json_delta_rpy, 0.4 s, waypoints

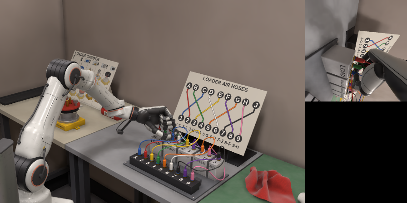R 613 -403 107, -40 -82 -40, 89 -45 5, 0, tips 21 54 155, 26 79 158, 9 64 89, -15 62 80, -31 59 72. Base. Camera -938 -658 890, 91 21 -36, 23 -97 2

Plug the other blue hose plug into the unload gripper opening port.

{"arm": {"position": {"x": -2.0, "y": 1.0, "z": -6.9}, "rotation": {"roll": -0.1, "pitch": 0.8, "yaw": -0.2}, "thumb": {"thumb_x": 6.9, "thumb_y": 26.0, "thumb_z": -14.8}, "index": {"index_x": 5.8, "index_y": -26.6, "index_z": -17.6}, "middle": {"middle_x": 0.2, "middle_y": 0.1, "middle_z": -0.4}, "ring": {"ring_x": -0.3, "ring_y": 0.2, "ring_z": 0.0}, "little": {"little_x": 0.7, "little_y": -0.1, "little_z": 0.0}}}
